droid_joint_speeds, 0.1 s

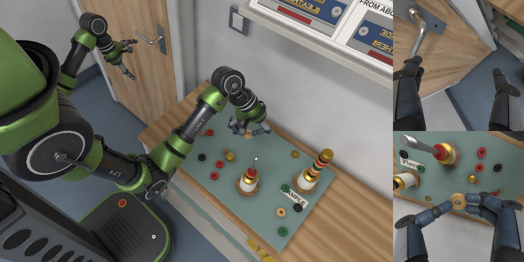R joints 4 12 111 -38 -96 -132, 544 -331 1022, 3 -6 -100, -42 91 -7, 20, tips 0 -18 129, 12 19 131, -12 18 131. L joints 9 0 121 18 -116 28, 530 258 997, 64 10 -76, -61 -53 -59, 126, tips 0 75 145, 12 -74 147, -12 -74 147. Torso joints 702. Base. Camera 80 -552 1775, 39 39 -83, 68 -73 -2

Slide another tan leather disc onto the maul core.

[0.38, 0.01, 0.42, 0.17, -0.18, -0.49, 0.96, 0.000, 0.000, 0.000, 0.000, 0.000, 0.000, 0.000, 0.000, 0.000, 0.00, 0.00, 0.00, 0.00, 0.00, 0.00, 0.00, 0.000, 0.000, 0.000, 0.000, 0.000, 0.000, 0.000, 0.000, 0.000, 0.000, 0.000, 0.000, 0.00]
